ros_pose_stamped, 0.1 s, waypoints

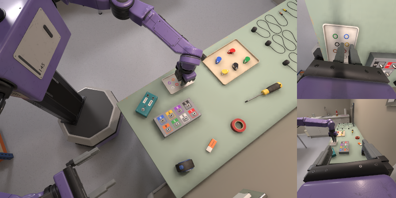R 443 -340 267, 71 70 -11, 71 -70 12, 94. L 656 106 28, 0 0 -100, 57 -82 0, 18. Camera 580 -318 820, -8 35 -93, 98 19 -1
right_pose: {position: {x: 0.4429, y: -0.3398, z: 0.2670}, orientation: {x: -0.673, y: -0.322, z: -0.630, w: 0.216}}
right_gripper: {position: 0.0940}
left_pose: {position: {x: 0.6558, y: 0.1065, z: 0.0281}, orientation: {x: 0.954, y: 0.301, z: 0.002, w: 0.001}}
left_gripper: {position: 0.0177}

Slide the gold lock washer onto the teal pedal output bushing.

right_pose: {position: {x: 0.4427, y: -0.3394, z: 0.2673}, orientation: {x: -0.673, y: -0.322, z: -0.630, w: 0.216}}
left_pose: {position: {x: 0.6567, y: 0.1072, z: 0.0270}, orientation: {x: 0.954, y: 0.301, z: 0.004, w: 0.002}}
